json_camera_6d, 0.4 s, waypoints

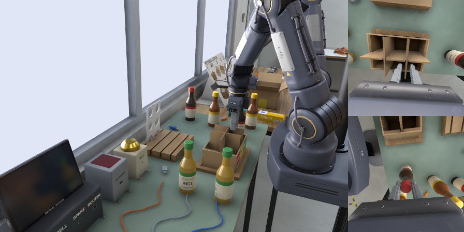R 293 -57 1233, -1 93 36, -91 -16 38, 27. L 226 36 1059, -2 93 37, 41 -33 85, 22. Base. Camera 555, 2 -93 -37
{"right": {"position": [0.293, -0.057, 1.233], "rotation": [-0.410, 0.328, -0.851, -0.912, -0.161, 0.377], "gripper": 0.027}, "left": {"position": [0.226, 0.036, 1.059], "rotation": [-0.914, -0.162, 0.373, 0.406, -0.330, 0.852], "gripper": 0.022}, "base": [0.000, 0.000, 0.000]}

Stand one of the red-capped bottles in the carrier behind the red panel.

{"right": {"position": [0.286, -0.138, 1.173], "rotation": [-0.410, 0.327, -0.851, -0.912, -0.165, 0.376], "gripper": 0.000}, "left": {"position": [0.180, 0.019, 0.992], "rotation": [-0.724, -0.267, 0.637, 0.690, -0.254, 0.678], "gripper": 0.044}, "base": [0.000, 0.000, 0.000]}
